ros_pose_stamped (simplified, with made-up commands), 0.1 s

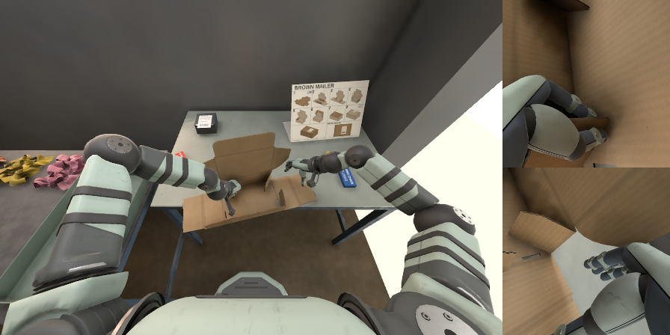R 534 -183 879, -2 7 -100, 79 61 3, 81, tips 12 -11 103, 18 85 105, 3 89 105, -11 90 102. L 491 88 795, 9 27 -96, -75 65 11, 0, tips 12 -29 104, 17 -39 103, 4 -39 104, -11 -37 101. Base. Head 0 52. Camera 128 -1 1463, 61 0 -79, 0 -100 0
right_pose: {position: {x: 0.5343, y: -0.1834, z: 0.8788}, orientation: {x: -0.440, y: -0.897, z: -0.025, w: 0.023}}
right_gripper: {position: 0.0806}
right_thumb: {thumb_x: 0.0124, thumb_y: -0.0108, thumb_z: 0.1031}
right_index: {index_x: 0.0178, index_y: 0.0854, index_z: 0.1054}
right_middle: {middle_x: 0.0033, middle_y: 0.0895, middle_z: 0.1052}
right_ring: {ring_x: -0.0109, ring_y: 0.0900, ring_z: 0.1023}
left_pose: {position: {x: 0.4914, y: 0.0882, z: 0.7946}, orientation: {x: -0.406, y: 0.903, z: 0.105, w: 0.097}}
left_gripper: {position: 0.0000}
left_thumb: {thumb_x: 0.0118, thumb_y: -0.0292, thumb_z: 0.1036}
left_index: {index_x: 0.0165, index_y: -0.0391, index_z: 0.1034}
left_middle: {middle_x: 0.0035, middle_y: -0.0386, middle_z: 0.1041}
left_ring: {ring_x: -0.0105, ring_y: -0.0374, ring_z: 0.1012}
base: {forward: 0.0000, left: 0.0000, turn_left: 0.000}
head: {pan: 0.001, tilt: 0.908}

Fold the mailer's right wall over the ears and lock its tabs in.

right_pose: {position: {x: 0.5505, y: -0.1912, z: 0.8610}, orientation: {x: -0.491, y: -0.870, z: 0.024, w: 0.036}}
right_thumb: {thumb_x: 0.0124, thumb_y: -0.0112, thumb_z: 0.1034}
right_index: {index_x: 0.0179, index_y: 0.0887, index_z: 0.1040}
right_middle: {middle_x: 0.0034, middle_y: 0.0901, middle_z: 0.1051}
right_ring: {ring_x: -0.0102, ring_y: 0.0908, ring_z: 0.1017}
left_pose: {position: {x: 0.4896, y: 0.0890, z: 0.7885}, orientation: {x: -0.406, y: 0.903, z: 0.106, w: 0.094}}
left_thumb: {thumb_x: 0.0185, thumb_y: -0.0601, thumb_z: 0.0876}
left_index: {index_x: 0.0161, index_y: -0.0290, index_z: 0.0983}
left_middle: {middle_x: 0.0042, middle_y: -0.0317, middle_z: 0.1002}
left_ring: {ring_x: -0.0088, ring_y: -0.0333, ring_z: 0.1000}
base: {forward: 0.0000, left: -0.0001, turn_left: 0.000}
